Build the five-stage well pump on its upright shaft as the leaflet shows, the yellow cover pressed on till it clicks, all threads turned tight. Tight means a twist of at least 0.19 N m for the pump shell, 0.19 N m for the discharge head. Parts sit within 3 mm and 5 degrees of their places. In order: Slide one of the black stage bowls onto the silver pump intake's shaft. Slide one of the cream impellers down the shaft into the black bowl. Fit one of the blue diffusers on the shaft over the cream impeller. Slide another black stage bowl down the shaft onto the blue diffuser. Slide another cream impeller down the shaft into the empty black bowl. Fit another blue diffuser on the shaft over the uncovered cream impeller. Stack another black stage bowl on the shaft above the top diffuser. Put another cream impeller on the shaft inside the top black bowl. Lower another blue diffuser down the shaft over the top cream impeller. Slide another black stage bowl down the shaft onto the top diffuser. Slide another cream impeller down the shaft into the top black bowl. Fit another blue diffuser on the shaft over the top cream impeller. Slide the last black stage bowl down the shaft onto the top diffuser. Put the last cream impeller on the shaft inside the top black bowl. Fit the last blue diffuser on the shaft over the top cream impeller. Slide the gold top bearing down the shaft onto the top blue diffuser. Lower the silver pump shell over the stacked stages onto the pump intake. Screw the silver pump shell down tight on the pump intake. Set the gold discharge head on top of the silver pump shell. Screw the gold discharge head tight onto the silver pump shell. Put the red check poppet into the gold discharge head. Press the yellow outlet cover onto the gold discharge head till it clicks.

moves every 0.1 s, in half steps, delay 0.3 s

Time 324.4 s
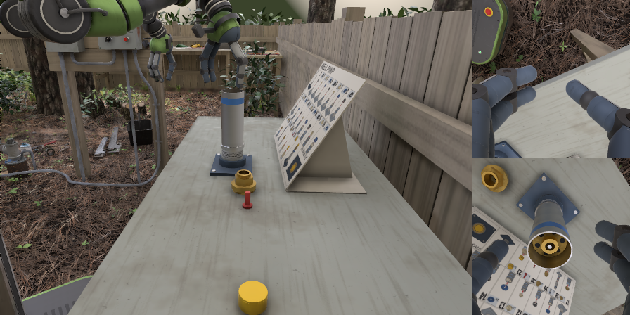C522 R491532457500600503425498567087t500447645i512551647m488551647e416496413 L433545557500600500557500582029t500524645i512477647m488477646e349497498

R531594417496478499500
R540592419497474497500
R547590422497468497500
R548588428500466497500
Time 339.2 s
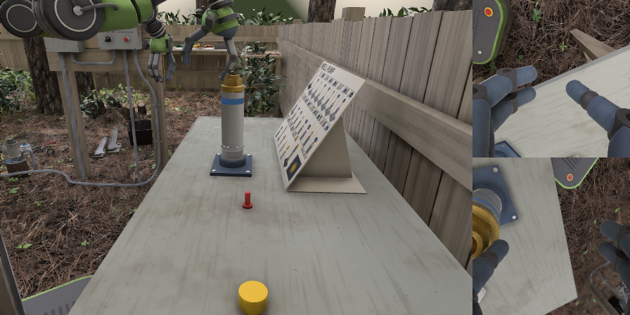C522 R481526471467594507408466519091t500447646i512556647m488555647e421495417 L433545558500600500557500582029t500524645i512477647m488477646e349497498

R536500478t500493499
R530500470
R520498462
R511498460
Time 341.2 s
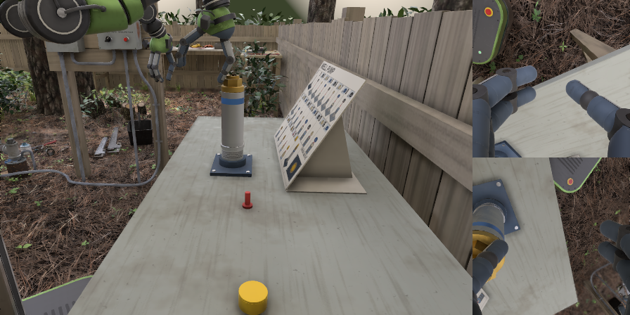C522 R478526463467594507408466519092t500447646i512556647m488555647e416496412 L433545557500600500557500582029t500524645i512477647m488477646e350497498

R530500527t500494500
R536500516t500494499
R542500506t500493499
R542500496t500493499
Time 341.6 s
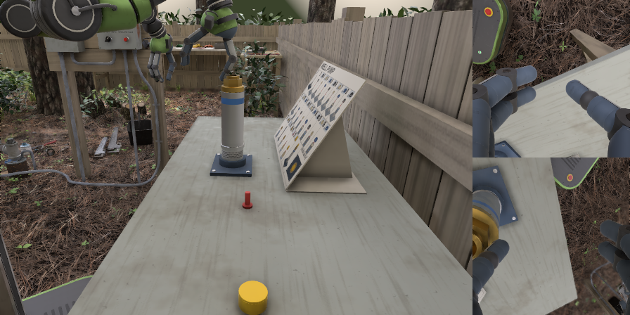C522 R480526471467594507408466519091t500448646i512556647m488555647e420495416 L433545558500600500557500582029t500524645i512477647m488477646e350497498

R539500483t500492499
R533500472
R523498465
R516498461
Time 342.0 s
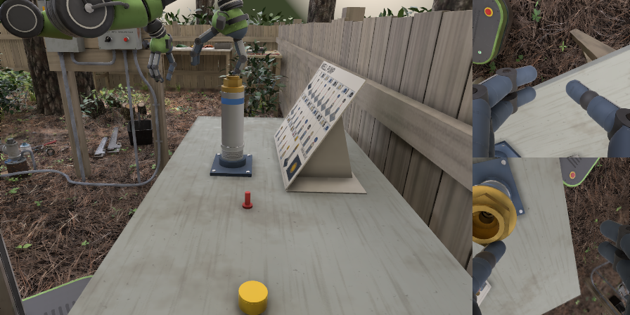C522 R487526472466594507408466518095t500444646i512556647m488555647e425494419 L433545558500600499557500582029t500524645i512477647m488477646e349497498

R504498460
R496498461t500501500
R486500460t500503500
R481500466t500504500
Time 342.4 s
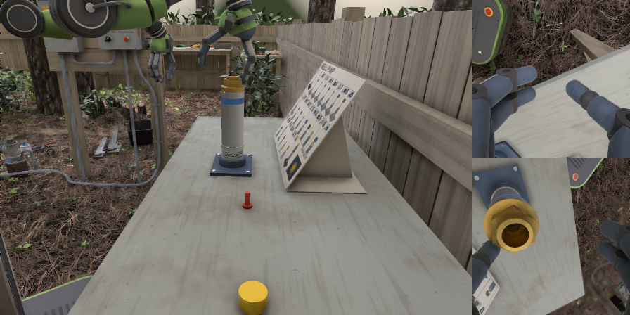C522 R491526467467594507408466518100t500438645i512556647m488555647e426494418 L433545557500600500557500582029t500524645i512477647m488477646e349497498

R486500479t500504501
hold
Rt500504501
hold
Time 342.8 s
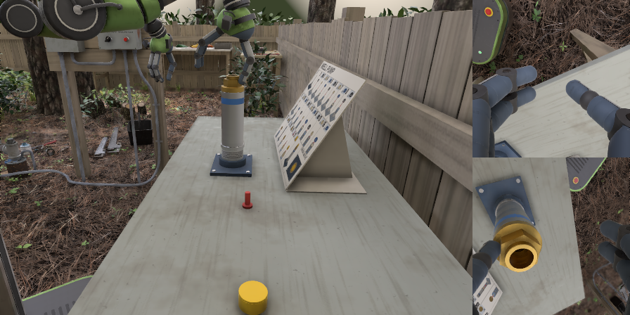C522 R489526460467594507408466518098t500440645i512556647m488555647e423495415 L433545557500600500557500582029t500524645i512477647m488477646e349497498

hold
R498498493t500504501
R502500488498500499500
R508510493497500487500
R517522504495500475500t500503500
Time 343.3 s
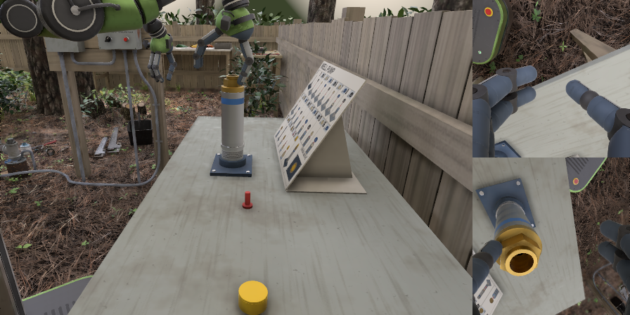C522 R489526460467594507408466518097t500441645i512556647m488555647e422495414 L433545557500600500557500582029t500524645i512477647m488477646e349497498

R523530513494500467500t500500499
R526534516493500464500t500498499
R526534519493500461500
R525532517493500464500
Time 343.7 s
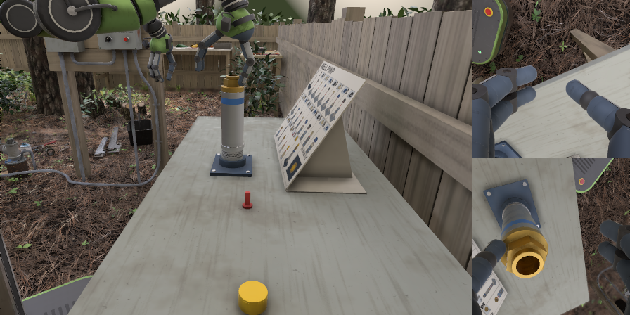C522 R491528459473596505406472519094t500445646i512556647m488555647e421496414 L433545557500600500557500582029t500524645i512477647m488477646e349497498

R517522511496500473500
hold
hold
R498500499
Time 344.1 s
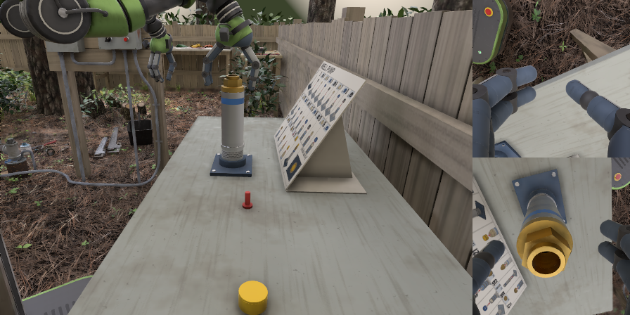C522 R496534462494600501402494520095t500443645i512556647m488555647e416496412 L433545557500600500557500582029t500524645i512477647m488477646e349497498

hold
R498500499500494500500t500505500i500496500m500496500
R498500499500468500500t500506500m500495500
R498500499500438500500t500506500i500496500m500495500
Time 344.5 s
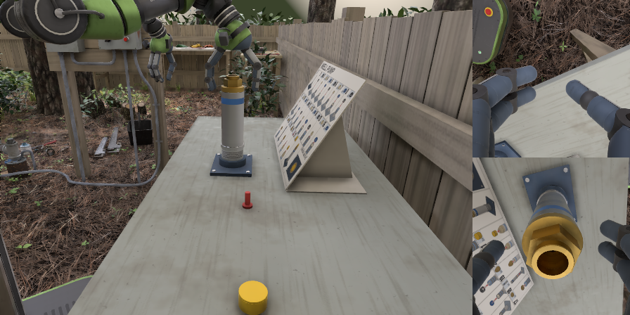C522 R498536463500600500402500520095t500443645i512556647m488555647e415497411 L433545557500600500557500582029t500524645i512477647m488477646e349497498

R498498499500416500500t500506500i500495500m500495500
R500498497500414500500t500506500m500495500
R500498497501440498500t500506500i500495500m500495500
R500498497501472498500t500506500i500495500m500495500
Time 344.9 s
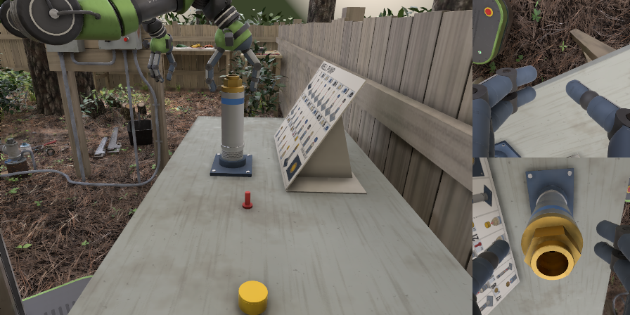C522 R498536463500600500400500497085t500449645i512552647m488551646e414497410 L433545557500600500557500582029t500524645i512477647m488477646e349497498

R498498499501496498500t500506500i500495500m500495500
R498498499500506500500t500505500i500495500m500495500
R497500500500508500500t500505500i500495500m500495500
R497500500500508500500t500505500i500495500m500495500
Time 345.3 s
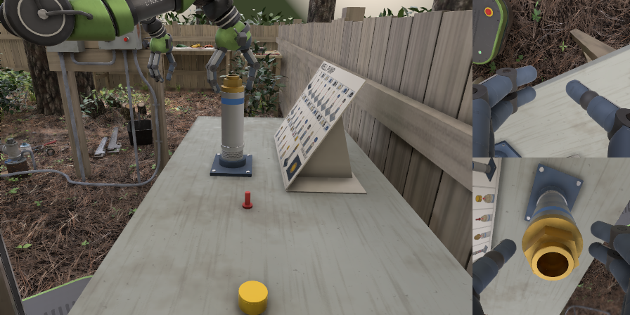C522 R498536463500600500406500465072t500456645i512546647m488545646e412497408 L433545557500600500557500582029t500524645i512477647m488477646e349497498

R498500499500506500500t500505500i500495500m500495500
R498498499500506500500t500505500i500495500m500495500
R498498499500506500500t500505500i500495500m500495500
R498498499500508500500t500499500i500495500m500495500
